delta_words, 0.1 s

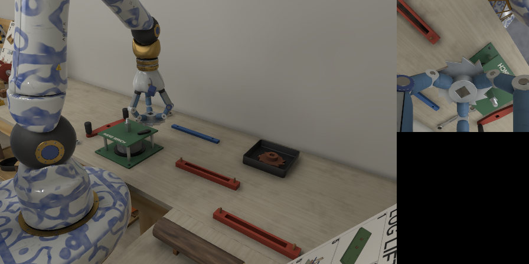R -130 371 808, 1 100 0, -96 1 27, 32, tips 0 -24 132, 21 12 132, -21 12 131. Base. Camera 517, 1 46 89, 100 -3 0

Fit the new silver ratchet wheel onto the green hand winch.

R left 49 up 7 away 31 ccw 5 close 15t500512493i484491489m516491489 B500500500
